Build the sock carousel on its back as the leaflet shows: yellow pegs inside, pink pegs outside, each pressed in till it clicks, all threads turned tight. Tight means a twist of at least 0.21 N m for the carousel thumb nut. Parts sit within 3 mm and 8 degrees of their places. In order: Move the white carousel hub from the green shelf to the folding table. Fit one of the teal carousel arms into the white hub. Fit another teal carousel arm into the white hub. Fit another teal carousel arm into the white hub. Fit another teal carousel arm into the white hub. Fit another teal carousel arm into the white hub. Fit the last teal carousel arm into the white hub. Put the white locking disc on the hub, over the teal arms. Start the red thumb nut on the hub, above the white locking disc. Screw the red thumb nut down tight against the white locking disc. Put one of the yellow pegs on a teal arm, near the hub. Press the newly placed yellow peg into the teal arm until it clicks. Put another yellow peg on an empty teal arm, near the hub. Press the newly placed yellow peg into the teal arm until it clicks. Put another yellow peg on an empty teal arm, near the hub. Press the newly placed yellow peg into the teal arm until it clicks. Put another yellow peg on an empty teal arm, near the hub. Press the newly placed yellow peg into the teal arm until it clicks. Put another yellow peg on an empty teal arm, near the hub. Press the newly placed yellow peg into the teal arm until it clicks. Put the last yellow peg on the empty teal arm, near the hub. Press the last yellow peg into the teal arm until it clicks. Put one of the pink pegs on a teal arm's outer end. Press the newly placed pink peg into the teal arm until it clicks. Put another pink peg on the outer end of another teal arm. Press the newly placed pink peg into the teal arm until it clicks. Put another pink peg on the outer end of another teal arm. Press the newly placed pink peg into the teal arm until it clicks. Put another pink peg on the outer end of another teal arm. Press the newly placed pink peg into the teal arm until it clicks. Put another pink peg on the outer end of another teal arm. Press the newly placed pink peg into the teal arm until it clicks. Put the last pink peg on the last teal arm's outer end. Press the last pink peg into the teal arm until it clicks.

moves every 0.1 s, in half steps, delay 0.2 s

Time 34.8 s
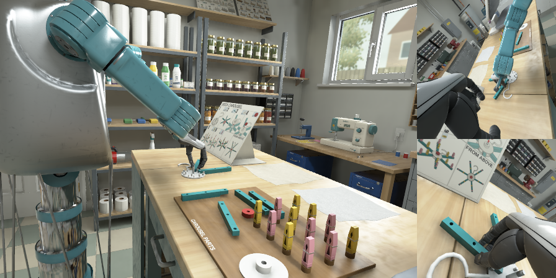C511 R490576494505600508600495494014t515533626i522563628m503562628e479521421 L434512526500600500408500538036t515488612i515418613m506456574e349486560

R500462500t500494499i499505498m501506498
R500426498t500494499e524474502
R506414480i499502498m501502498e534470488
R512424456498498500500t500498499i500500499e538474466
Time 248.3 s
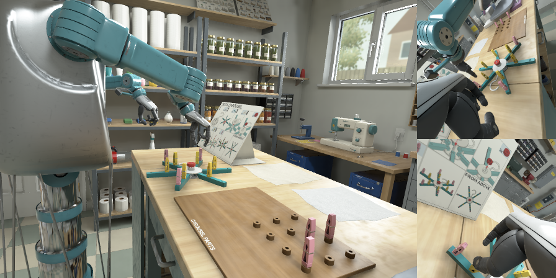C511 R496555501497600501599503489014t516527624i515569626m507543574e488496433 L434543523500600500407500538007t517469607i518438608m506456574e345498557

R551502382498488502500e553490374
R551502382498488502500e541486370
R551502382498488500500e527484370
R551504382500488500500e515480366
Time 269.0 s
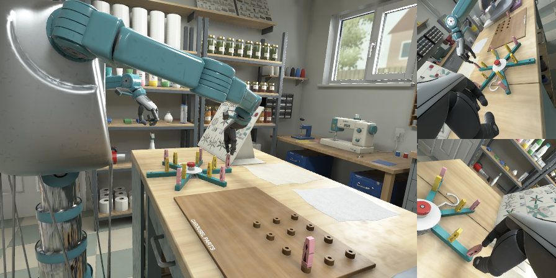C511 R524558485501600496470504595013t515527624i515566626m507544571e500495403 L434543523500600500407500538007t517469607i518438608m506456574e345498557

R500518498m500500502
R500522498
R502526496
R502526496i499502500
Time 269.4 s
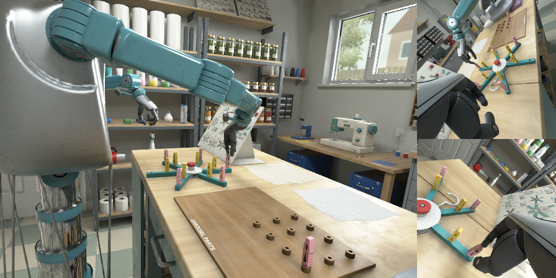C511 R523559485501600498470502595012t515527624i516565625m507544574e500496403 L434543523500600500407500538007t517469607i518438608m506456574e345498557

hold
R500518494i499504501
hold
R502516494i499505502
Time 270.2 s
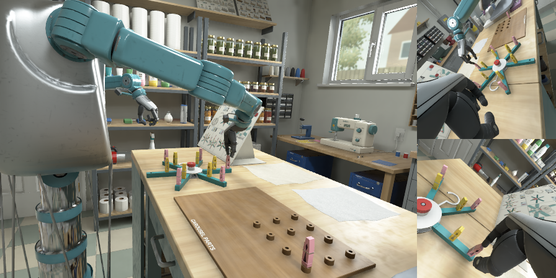C511 R524559484501600497470503595014t515527624i515568626m507544574e500496403 L434543523500600500407500538007t517469607i518438608m506456574e345498557

R517476398500530500500i501498499
R519494386500534500500i501497499e495476382
R519502384500536500500
R519502384500536500500
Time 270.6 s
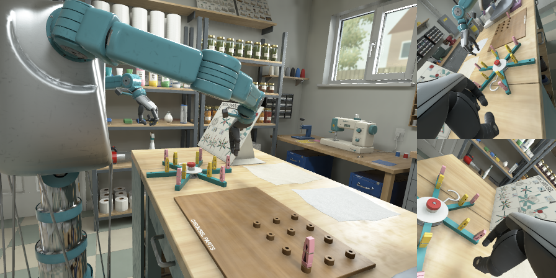C511 R527555465501600497491503600013t515527624i515567626m507544574e501492380 L434543523500600500407500538007t517469607i518438608m506456574e345498557

R517504382500536502500
R519502382500536502500
R519504382498536500500
R519504382498536500500
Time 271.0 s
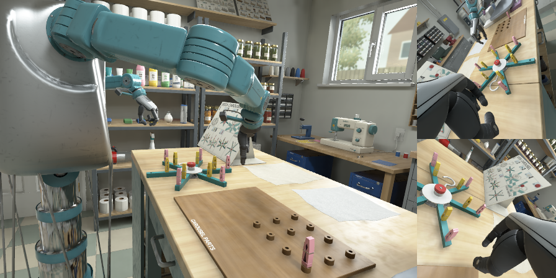C511 R531555439499600497519503598013t515527624i515567625m507544574e495487357 L434543523500600500407500538007t517469607i518438608m506456574e345498557

R519502382500536500500
R519502384500538500500
R519502384500538502500
R519504382500536502500
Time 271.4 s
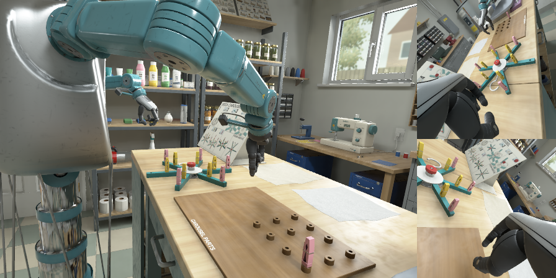C511 R535556414499600497545503589013t515527624i515567625m507544574e485480341 L434543523500600500407500538007t517469607i518438608m506456574e345498557

R521504382500536500500
R521502382498536500500
R519502382498536500500e464476470
R519502382500536500500e466482474
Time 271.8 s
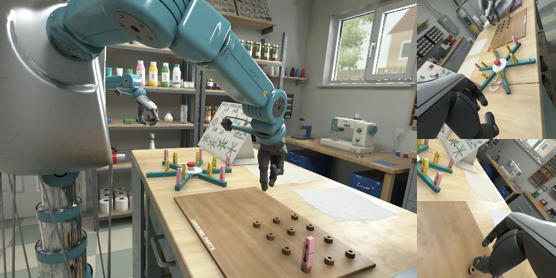C511 R540556388498600498568503574013t515527624i515567625m507544574e476472332 L434543523500600500407500538007t517469607i518438608m506456574e345498557

R519502382500536500500
R519502382500538500500
R519504382498538500500
R519502390498534500500
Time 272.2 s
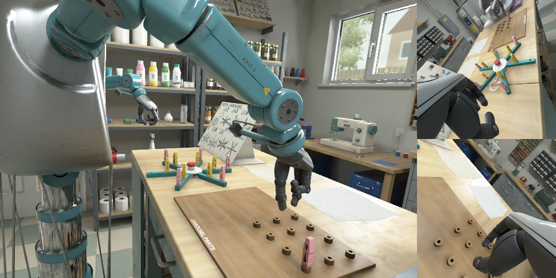C511 R544556363497600499585503552013t515527624i515566625m507544574e470469328 L434543523500600500407500538007t517469607i518438608m506456574e345498557

R511502430500520500500
R504502476
hold
R500500500498500500500
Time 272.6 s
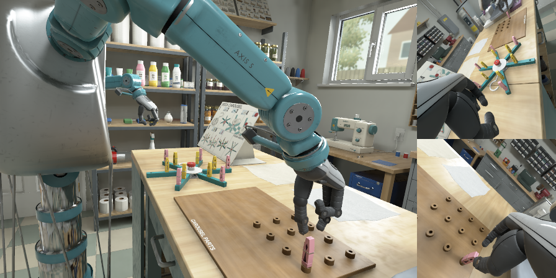C511 R547557347497600499592503538013t515527624i515566625m507544574e468468327 L434543523500600500407500538007t517469607i518438608m506456574e345498557

hold
hold
R500508500
R500518500500498500500
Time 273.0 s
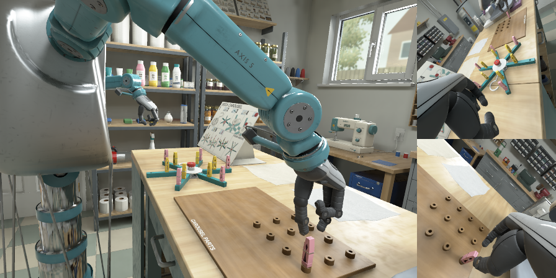C511 R547557347497600499592504538013t515527624i515566625m507544574e468468327 L434543523500600500407500538007t517469607i518438608m506456574e345498557

R500530500
R500534500
R500524500
hold
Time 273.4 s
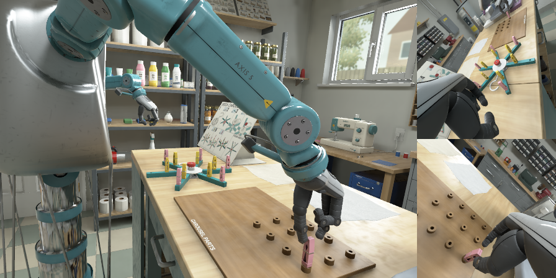C511 R547562347496600499592504539013t515527624i515566625m507544574e470471328 L434543523500600500407500538007t517469607i518438608m506456574e345498557

hold
hold
Rt500505500i500495500
R500500500500498500500
Ri500495500
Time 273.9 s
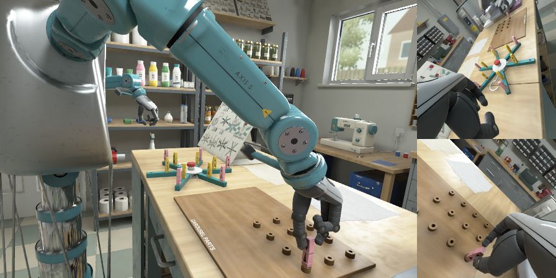C511 R547564347497600499592504539012t515528624i515566626m507544574e471471328 L434543523500600500407500538007t517469607i518438608m506456574e345498557

Rt500504500i501495500
Rt500504500i501495500
Rt500504500i501495500
Rt500502500i500496500
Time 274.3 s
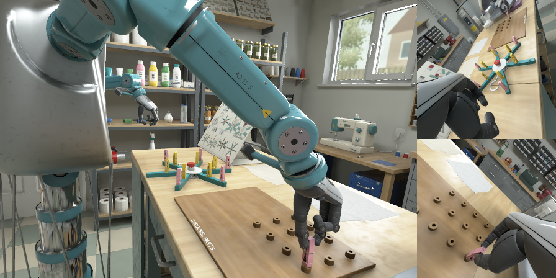C511 R547564347497600499592504539003t515533624i516559626m507544574e471471328 L434543523500600500407500538007t517469607i518438608m506456574e345498557

R500498500500502500500t500506498i500494498m500500499
R500492500t501512496i502488495m500500497
R500480500t502517494i503484493
R498450500m500500497
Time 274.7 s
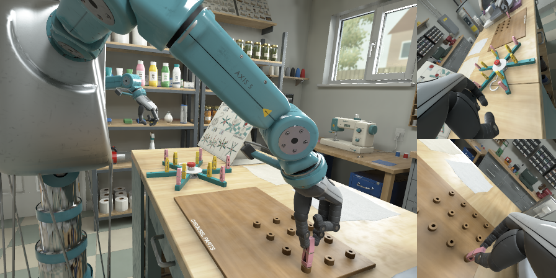C511 R547563347497600499592504539001t515535624i516557626m507544573e470471328 L434543523500600500407500538007t517469607i518438608m506456574e345498557

R498422504t501517494i502484494m500500497
R492416522500494500500m500500497
R488426548500488500500t502517494m500500497
R479454580500478500500
